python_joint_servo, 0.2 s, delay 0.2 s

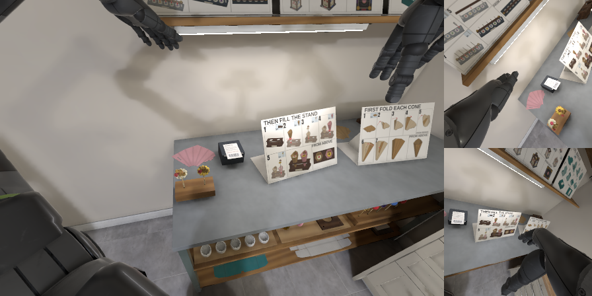R joints 126 24 -75 89 -92 104 -115, 432 -64 550, 0 0 -100, 100 0 0, 96, tips 15 -12 123, 21 106 124, 4 106 125, -13 107 122, -28 104 102. L joints -13 116 55 100 100 -94 43, 378 382 539, 1 -3 -100, -97 -26 0, 30, tips 55 -104 74, 27 -143 97, 4 -154 102, -17 -145 98, -40 -121 88. Torso joints 387. Base. Head 28 40. Camera 67 42 639, 68 36 -64, 47 -88 0
right.servo_j([2.191, 0.418, -1.310, 1.559, -1.599, 1.817, -2.006])
right.gripper.move(0.096)
right.move_thumb(0.015, -0.012, 0.123)
right.move_index(0.021, 0.106, 0.124)
right.move_middle(0.004, 0.106, 0.125)
right.move_ring(-0.013, 0.107, 0.122)
right.move_little(-0.028, 0.104, 0.102)
left.servo_j([-0.225, 2.024, 0.962, 1.741, 1.750, -1.637, 0.756])
left.gripper.move(0.030)
left.move_thumb(0.055, -0.104, 0.074)
left.move_index(0.027, -0.143, 0.097)
left.move_middle(0.004, -0.154, 0.102)
left.move_ring(-0.017, -0.145, 0.098)
left.move_little(-0.040, -0.121, 0.088)
torso.move(0.387)
base.move(0.000, 0.000, 0.000)
head.move(0.486, 0.693)

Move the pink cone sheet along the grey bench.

right.servo_j([2.191, 0.419, -1.310, 1.560, -1.599, 1.817, -2.006])
left.servo_j([-0.008, 1.916, 0.669, 1.751, 1.677, -1.637, 0.785])
left.gripper.move(0.029)
left.move_thumb(0.055, -0.104, 0.075)
left.move_little(-0.040, -0.122, 0.086)
head.move(0.483, 0.692)
